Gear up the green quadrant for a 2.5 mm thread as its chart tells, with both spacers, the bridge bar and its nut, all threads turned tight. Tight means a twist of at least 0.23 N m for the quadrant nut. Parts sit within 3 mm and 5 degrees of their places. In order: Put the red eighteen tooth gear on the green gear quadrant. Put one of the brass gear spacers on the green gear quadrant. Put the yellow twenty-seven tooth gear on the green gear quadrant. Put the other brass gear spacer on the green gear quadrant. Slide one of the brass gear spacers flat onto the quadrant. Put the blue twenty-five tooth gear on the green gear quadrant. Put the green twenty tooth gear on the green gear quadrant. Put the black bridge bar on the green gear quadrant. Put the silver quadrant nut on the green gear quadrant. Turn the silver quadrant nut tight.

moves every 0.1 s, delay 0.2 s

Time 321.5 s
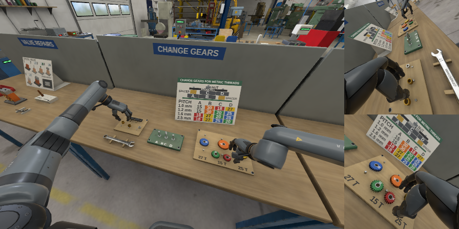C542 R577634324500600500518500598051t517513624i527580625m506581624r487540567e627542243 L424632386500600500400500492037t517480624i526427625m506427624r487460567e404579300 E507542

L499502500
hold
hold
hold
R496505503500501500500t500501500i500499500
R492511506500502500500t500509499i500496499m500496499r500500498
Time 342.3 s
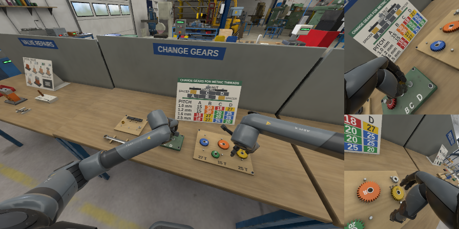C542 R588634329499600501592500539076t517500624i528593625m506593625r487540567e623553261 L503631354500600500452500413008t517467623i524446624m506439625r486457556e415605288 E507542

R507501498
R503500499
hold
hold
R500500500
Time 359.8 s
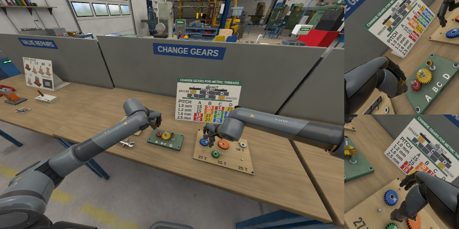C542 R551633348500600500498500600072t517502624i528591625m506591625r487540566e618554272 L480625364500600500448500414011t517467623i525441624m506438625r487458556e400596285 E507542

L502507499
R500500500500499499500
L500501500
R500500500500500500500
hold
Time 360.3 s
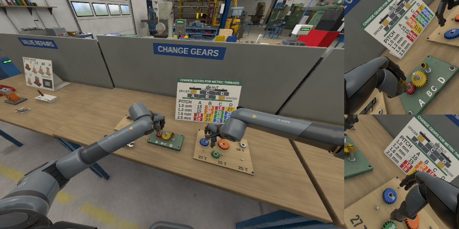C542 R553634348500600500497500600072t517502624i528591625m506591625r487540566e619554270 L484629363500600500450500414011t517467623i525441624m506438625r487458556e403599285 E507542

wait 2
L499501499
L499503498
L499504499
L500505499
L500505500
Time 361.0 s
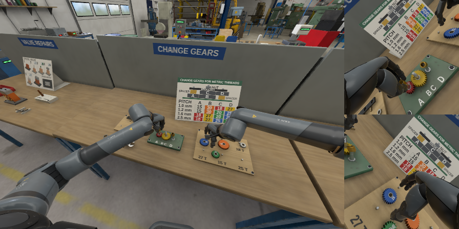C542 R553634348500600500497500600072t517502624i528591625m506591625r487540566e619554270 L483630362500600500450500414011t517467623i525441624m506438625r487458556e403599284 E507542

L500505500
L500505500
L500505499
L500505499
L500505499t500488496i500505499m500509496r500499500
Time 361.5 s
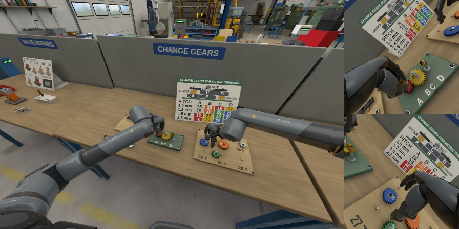C542 R553634348500600500497500600072t517502624i528591625m506591625r487540566e619554270 L483632363500600500450500414011t517466623i525441624m506438625r487458556e403600283 E507542

L500505499
L500505499
L500505500
L500505500
L500505499
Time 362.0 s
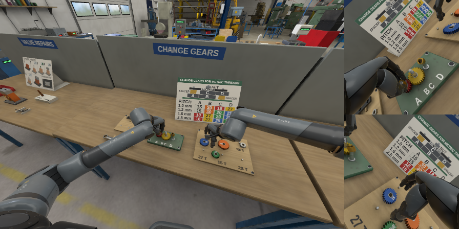C542 R553634348500600500497500600072t517502624i528591625m506591625r487540566e619554270 L483635362500600500450500414011t516466623i525441625m506438625r486457556e403600283 E507542

L500505499
L500505499
L499505499
hold
hold
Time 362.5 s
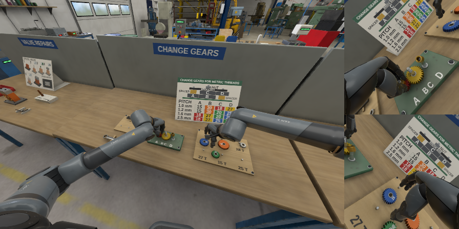C542 R553634348500600500497500600072t517502624i528591625m506591625r487540566e619554270 L483638362501600500450500414011t516467623i525441624m506438625r486457556e403601282 E507542

hold
L500501500t501494498i500503499m500505498
Lt500499500i500500501m500500501
Lt500501500i500499500m500499500
Lt500501500i500498500m500498500
L499500499t500502499i500497499m500498499
L499499500t500502500i500497500m500497500
L500497500t500508500i501489500m500492500r500501504
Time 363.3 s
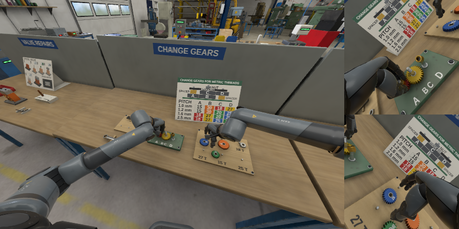C542 R553634348500600500497500600072t517502624i528591625m506591625r487540566e619554270 L484638362501600500450500414015t516469623i525440625m506436625r486457556e403601282 E507542

L500493500i501488500m500492500r500501505
L500489500t501506500i501493500m500497500r500501505
L500486500i500499500r500501505
L501482500r500501505
L501480500r500501504
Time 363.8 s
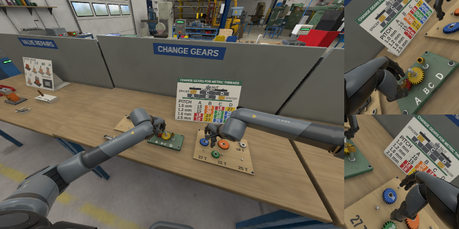C542 R553634348500600500497500600072t517502624i528591625m506591625r487540566e619554270 L483635362500600500450500414032t516476623i526428624m506428625r487458562e403601282 E507542

L502478500500501497500
L505479498501501492500
L510485495501502488500
L515492492501503485500
L518498491502504483500
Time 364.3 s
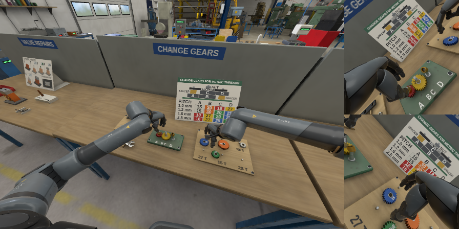C542 R553634348500600500497500600072t517502624i528591625m506591625r487540566e619554270 L485624362508600501449505414031t517477623i526429624m506429625r487460566e402599283 E507542

L519501490502504483500
L518504491502503484500
L517506492502502485500
L513507493501502487500
L508508495501502490500
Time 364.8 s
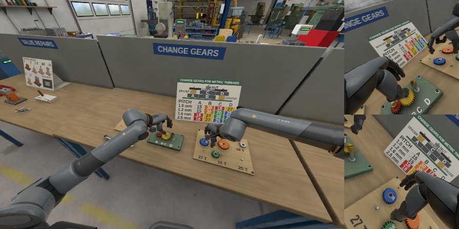C542 R553634348500600500497500600072t517502624i528591625m506591625r487540566e619554270 L496623357538593503448524418031t517477623i526429624m506429625r487460566e402605275 E507542

L504508498501501494500
L502506499
L501503499500500499500
hold
L500501500
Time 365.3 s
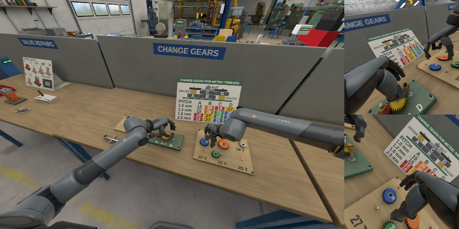C542 R553634348500600500497500600072t517502624i528591625m506591625r487540566e619554270 L500626355549587503450531420031t517477623i526429624m506429625r487460566e403609270 E507542

hold
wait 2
L502504501m500501500
L505509502t500496500i500502500m500503499r500500499
L506511501t500499500m500502500r500500501
L506510501t500498500i500501500m500502500r500501500
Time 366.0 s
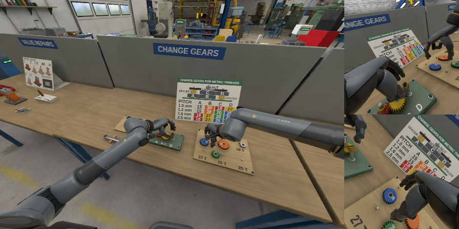C542 R553634348500600500497500600072t517502624i528591625m506591625r487540566e619554270 L500627355550587503450531419031t517477623i526429624m506429625r487460566e404609269 E507542

L504507501t500494499i500503499m500504499r500500498
L502504500t500499500i500501500m500501500r500500499
Lt500501500m500499500r500500501
Lt500503501i500499501
hold
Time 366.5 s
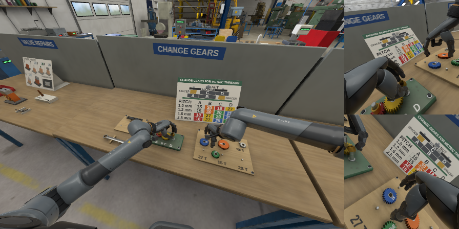C542 R553634348500600500497500600072t517502624i528591625m506591625r487540566e619554270 L502632356550587503450531419022t517472623i525433624m506434624r487460565e406611270 E507542

hold
Lt500497500i500503500m500502500
Lt500494500i499506500m500505500
Li499506500
Lt500495500i499506500m500505500
Lt500496500i499506500m500505500
Lt500498500i499506500m500501500
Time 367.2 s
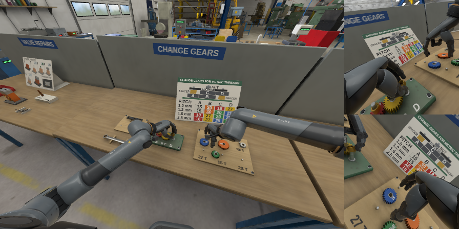C542 R553634348500600500497500600072t517502624i528591625m506591625r487540566e619554270 L502632356550587503450531419018t517470624i525436625m506436624r487460567e406611269 E507542

Lt500501500i499507500m500499500
Lt500496499i500503499m500502499
Lt501491498i500503498m500505499r500500498
Lt501492498m500504499r500500497
Lt501492498m500504499
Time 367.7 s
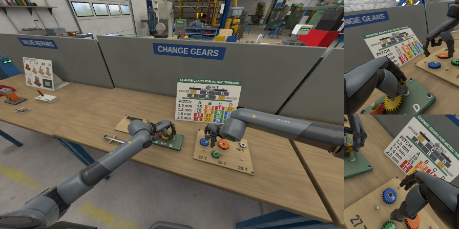C542 R553634348500600500497500600072t517502624i528591625m506591625r487540566e619554270 L502632356550587503450532419013t517469624i524443626m506437625r487460567e406611270 E507542

Li500503499m500504498r500500497
Lt500493498r500500497
Lr500500497
hold
Lr500500497
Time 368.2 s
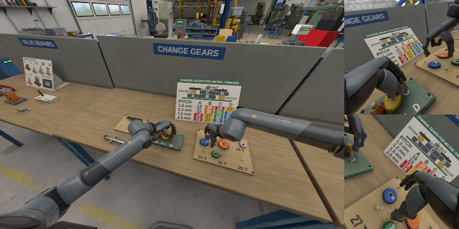C542 R553634348500600500497500600072t517502624i528591625m506591625r487540566e619554270 L502632356550587503450531419011t517467624i524443625m506438625r487460562e406611269 E507542

L501499501500500504500
L503499501499499510500
L504499500499500514500r500499499
R500500500 L505499500499500516500
L505500500499500516500
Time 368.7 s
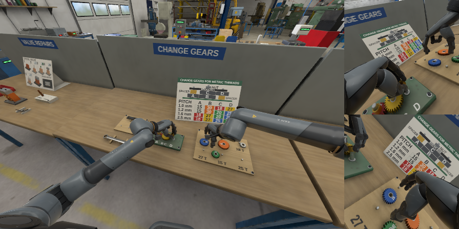C542 R553634348500600500497500600072t517502624i528591625m506591625r487540566e619554270 L503632356541591502447526419011t517467624i524443625m506438625r487460559e407611272 E507542

L505500500499500516500t500492498m500505498r500499499
L505500500499501516500i500503499m500506498
L505500500499500515500m500505498r500499499
L503499501499500513500t501492498r500499499
L502499500499500510500i500502499m500506498
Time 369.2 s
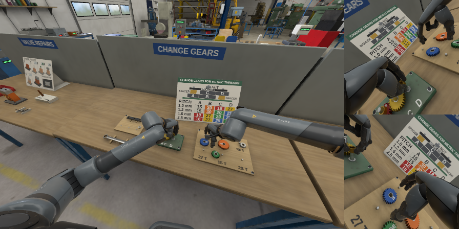C542 R553634348500600500497500600072t517502624i528591625m506591625r487540566e619554270 L505632356512599501442508419010t517467623i524443624m506437625r487458557e413608283 E507542

L502501500
L501503500t501493498i500501500m500505498
hold
Lt500493498
L500500500i500502499
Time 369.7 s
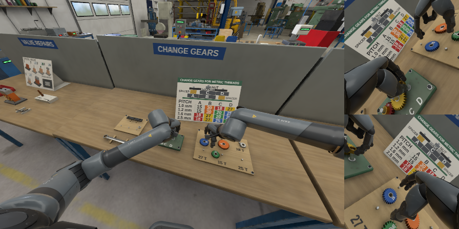C542 R553634348500600500497500600072t517502624i528591625m506591625r487540566e619554270 L505633356501600500441500419010t517467624i524443624m506438625r486457557e417606289 E507542

hold
hold
L500501500
L500503500
L500505500
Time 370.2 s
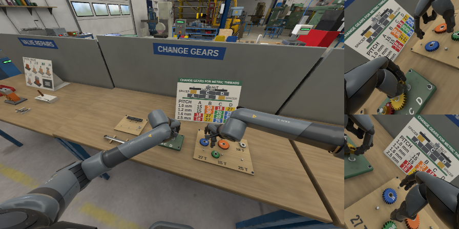C542 R553634348500600500497500600072t517502624i528591625m506591625r487540566e619554270 L505633356501600500441500419010t517467623i524443624m506438625r486457557e416606288 E507542

L500505500
L500505500
L500505500
L500505500
L500504500
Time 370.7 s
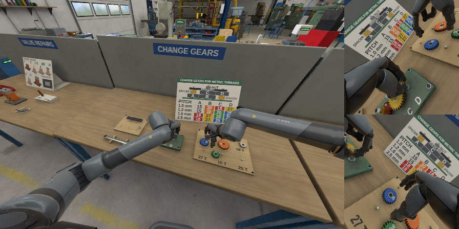C542 R553634348500600500497500600072t517502624i528591625m506591625r487540566e619554270 L505636356501600500441500419010t517467623i524443624m506438625r486457557e416607288 E507542

L500504500
L500505500
L499505500
L499504500
L500504500
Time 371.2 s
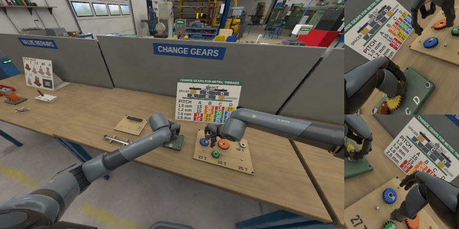C542 R553634348500600500497500600072t517502624i528591625m506591625r487540566e619554270 L505638356501600500441500419010t517467623i524443624m506438625r486457557e417607287 E507542

L500505500
L500505500
L500505500
hold
hold
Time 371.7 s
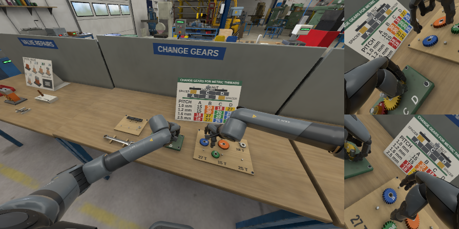C542 R553634348500600500497500600072t517502624i528591625m506591625r487540566e619554270 L505641356501600500441500419010t517467623i524443624m506438625r486457557e417608286 E507542

R497504502t500502500i500499500m500497500 Lt500494498i500501500
R493508504t500504500i500496500m500495500 L499500500t500498500i500501500m500502500
R490511505m500495500 Lt500501500i500499500m500499500
R490512506t500504500i500496500m500496500 Lt500501500m500499500
R491513506t500504500i500497500 L500499500t500502500i500498500m500498500
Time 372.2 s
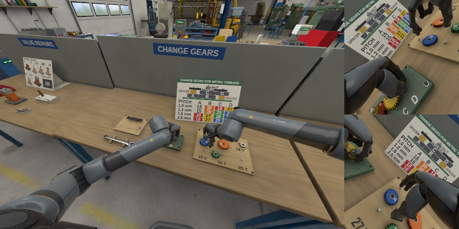C542 R551636349500600500497500600067t517505624i527588625m506588625r487540566e618555272 L505641356501600500441500419011t517468624i524443624m506437625r486457557e417608286 E507542

R493513504500500501500t500502500i500499500 Lt500503500i500497500m500498500
R496513502t500506500i500497500m500496499r500500498 Lt500506500i501492500m500494500r500501502
R498512501t500499500i500501500m500499500r500500501 Lt500510500i501486500m500490500r500501505
R499508500t500505500i500498500m500498500r500500499 Lt500514500i502482500m500486500r500501505
R500505500t500499500i500500499m500502501r500500501 Lt500517500i502481501m500483500r500501506
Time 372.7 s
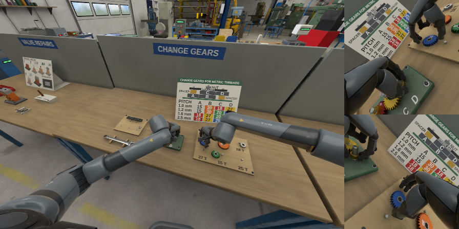C542 R547643351500600500497500600057t517510624i527584625m506583624r487540566e615560276 L505641356501600500441500419022t517473624i525437624m506432625r487458558e417608286 E507542

Ri500499500m500501500 Lt500518500i502482501m500482500r500501505
Rm500502500 Lt500518500i502483500m500482500r500501504
Lt500518499i502483499m500483499
Rt500498500 Lt500517498i501487499m500485499r500500501
Rm500501500 Lt500512498i501492499
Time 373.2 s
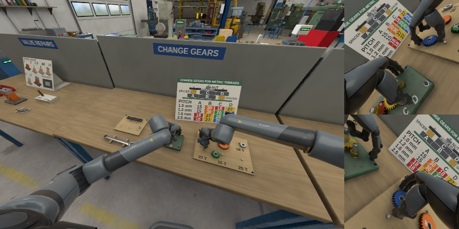C542 R547645351499600500497500600057t517510624i527584625m506584625r487540566e614562277 L505641356501600500441500419075t517498624i528408625m506406625r487460566e417608286 E507542

Li500495499m500495500
Rm500501500 Li500496499
hold
Rt500504500i500496500m500495500
R501501499500500499500
R501500499i500496500
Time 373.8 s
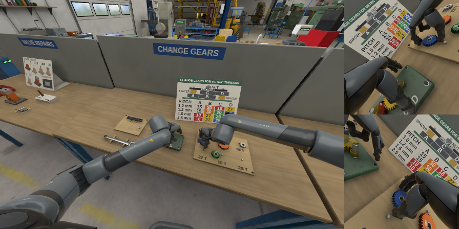C542 R547645351499600500498500600058t517510624i527584625m506585624r487540567e614562277 L505641356501600500441500419096t516513622i529394623m506393625r487460566e417608286 E507542

Rt500504500i500495500m500495500
Rt500504500i500495500m500495500
Rt500499500i500495500m500501500
Ri499494500m500501500
Rt500501500i500499500m500498500
Rt500508499i500497499m500495499r500500499
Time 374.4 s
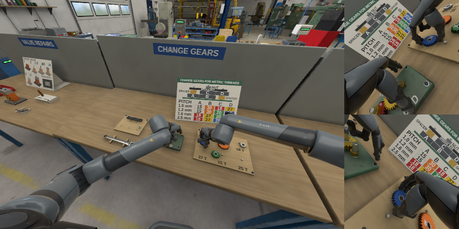C542 R547645351500600500498500600050t517511624i526577625m506579625r487540567e614562277 L505641356501600500441500419096t516513622i529394623m506393625r487460566e417608286 E507542

Rt501514499i500495499m500493499r500500497
Rt501515499i500494499
Rt501515498i499493499m500492498r500500497
Rr500500497
R500498501i499492499r500500497 L500496500
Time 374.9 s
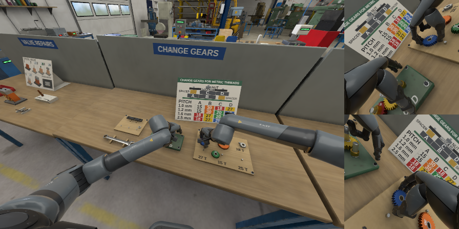C542 R547645351500600500497500600047t517513624i526576625m506578625r487540564e614562277 L505641356501600500441500419096t516513622i529394623m506393625r487460566e417608286 E507542

R500495500r500500497 L500490500
R500486500 L501482500
R499477500500501500500r500501497 L501474500
R496468500 L495467502
R491460501500502500500 L488463506500498500500
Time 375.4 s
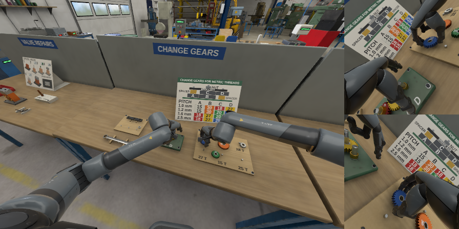C542 R547641351500600500498500600047t517513624i526575625m506578624r487541560e614560276 L505635356501600500441500419096t516513622i529394623m506393625r487460566e417607287 E507542

R477465504500503500500r500501499 L476473513500495500500
R459477507500503500500 L462488520500492501500
R448490509500503500500 L454501524500491501500
R444496510500503500500 L452505526500491500500
R445499509500503500500 L453505525500491500500
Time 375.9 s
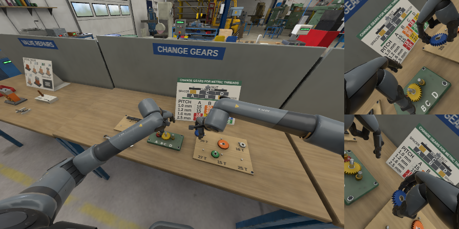C542 R534625354500600500502500600047t517513623i526575625m506578624r487542557e610555282 L492623363500600500449500414096t516513622i529394623m506393625r487460566e412602290 E507542

R446499509500503500500 L454504524500490500500e485492494
R448499509501503500500 L455504524500490500500e486491495
R452500508501502500500 L454504524501490500500
R458501506501502500500 L454504524501491501500
R465502505 L454504524501491501500
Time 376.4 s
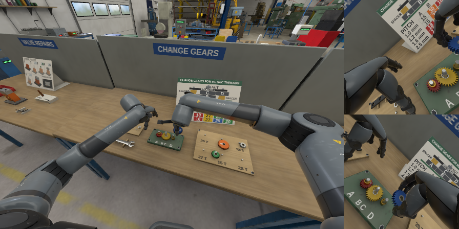C542 R505625359500600500508500600047t517513623i526575625m506578624r487542557e588560299 L467626377500600499465500406096t516513622i529394623m506393625r487460566e404599286 E507542

R475504504500501500500 L454503524500490500500
R485505503 L454504524500490500500
R493504501 L457504523501491501500
R498503500 L459503522501491501500
L465503518501492500500
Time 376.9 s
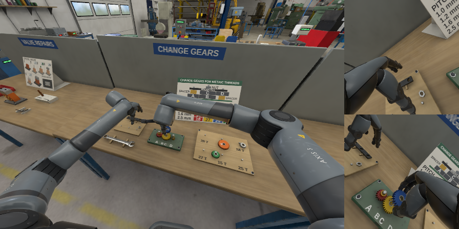C542 R491627361501600500510500599047t517513623i526575625m506578624r487542557e571562305 L442629391500600499482499402096t516513622i529394623m506393625r487460566e401595286 E507542

L471502515501494500500
L478501512500496501500
L485500508
L492500504501500500500
L496500501
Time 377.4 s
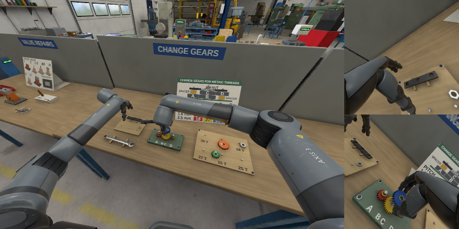C542 R490628361500600500510500599047t517513623i526575625m506578624r487542557e571563305 L426630400499600499494499400096t516513622i529394623m506393625r487460566e401592289 E507542

L499500500
hold
hold
hold
R500500500 L500500499m500502500
Lm500519499
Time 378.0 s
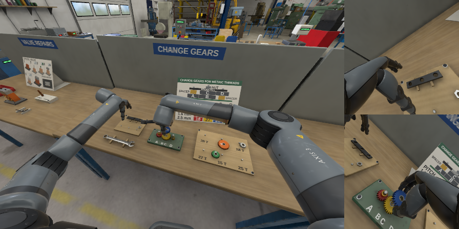C542 R490628361500600500510500599047t517513623i526575625m506578624r487542557e571563305 L424630401500600500493500400096t516513622i529394623m506393625r487460566e401592289 E507542

Li500501500m500544486
Lm500555464
Lm500542457
Lm500519469
hold
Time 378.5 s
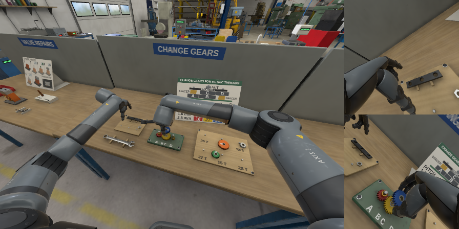C542 R490628361500600500510500599047t517513623i526575625m506578624r487542557e571563305 L424630401500600500493500400076t516513622i529395623m506446600r487460566e401592289 E507542

Lm500501494
Li500502501m500500495
R501500499 Lt500494502i499511502
R501501498 Lt500489502i498517499
R501503498 Lt500488501
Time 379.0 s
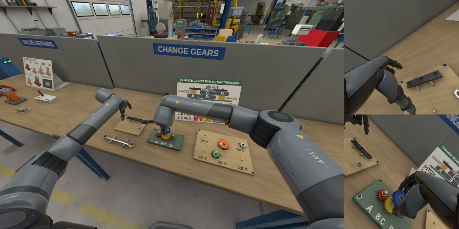C542 R490628361500600500510500599047t517513623i526575625m506578624r487542557e571563305 L424630401500600500493500400071t516513622i529396624m506456576r487460566e401592289 E507542

R500504499 Lt500489500i499510492
R500504500e500506499 Lt500491494i499510486
R500504500 L500500500t500488487i499511487
R500505499 Lt501488485i500505493
R500505499 Lt501489489i500503498
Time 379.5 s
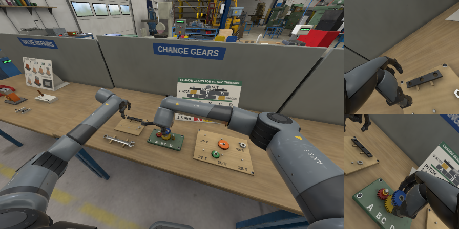C542 R491630361500600500510500599047t517513623i526575625m506578624r487542557e571564304 L424630401500600500493500400040t517495621i527420613m506456575r487460566e401592289 E507542

R500504500 Lt500499500i500502499
R500504500 Lt500499501i500506498m500500498r500500498
R500504500 Lt500498498i500501500m500500501r500500501
R501504500 Lt500499498i500501500m500500501r500500501
R501504500 Lt500501498i500498501
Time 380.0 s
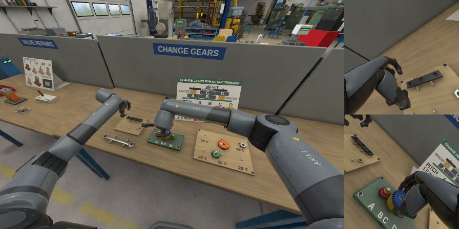C542 R490633361500600500510500599047t517513623i526575625m506578624r487542557e570566304 L424630401500600500493500400027t517485611i526427608m506456574r487460565e401592289 E507542

R500504500 Lt500499499i500500501
R500504500 Li500499500
R500505500
R500505500
R500504499
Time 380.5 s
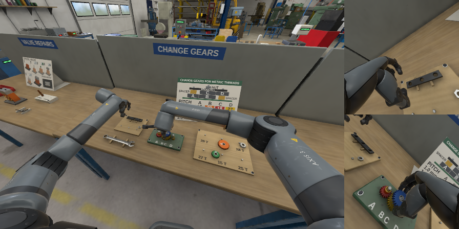C542 R491636361500600500510500599047t517513623i526575625m506577624r487542557e570567304 L424630401500600500493500400024t518482608i526426609m506456575r487460567e401592289 E507542

R500504499
R500505500
R500504500
R500504500
R500503500
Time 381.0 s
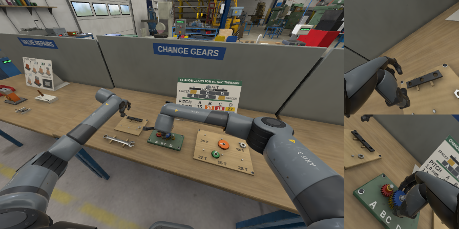C542 R490639361500600500510500599047t517513623i526575625m506577624r487542557e569568304 L424630401500600500493500400024t518482608i526426609m506456575r487460567e401592289 E507542

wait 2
Rt501510499i500495499m500495499
R500500500t500503500i500499500m500499500
Rt500499500i500501500m500501500
Rt500499500i500501500m500501500
R500499499t500498500i500502500m500502500
R500498499t500498500i500503500m500502500
R500493500t500495500i501509500m500506500r500499502
R500487500i501510500m500507500r500499505
